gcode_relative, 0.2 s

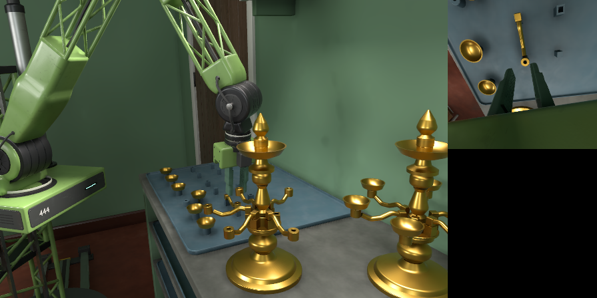R 725 29 832, -10 10 -99, 73 69 0, 29. Base. Camera 957 -773 1170, -30 92 -25, 95 30 -5

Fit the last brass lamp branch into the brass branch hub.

G91 G1 X-0.1 Y6.5 Z-15.0 A0.0 B-0.1 C3.3 S28.8
